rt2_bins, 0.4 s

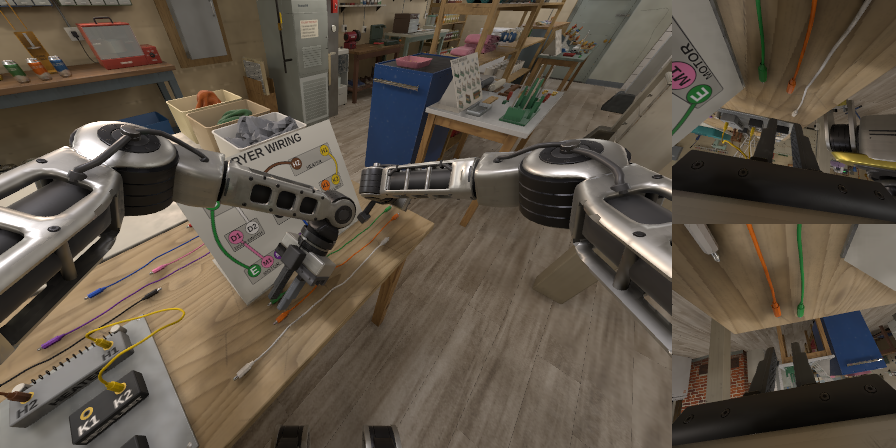R 639 -183 880, 57 -48 -67, 65 76 0, 22. L 331 112 880, -53 53 -66, -71 -70 0, 21. Base. Head 0 45. Camera 121 0 1297, 71 0 -71, 0 -100 0

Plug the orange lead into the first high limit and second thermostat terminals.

0 128 128 92 128 128 128 205 127 128 92 128 128 128 207 128 128 128 128 128
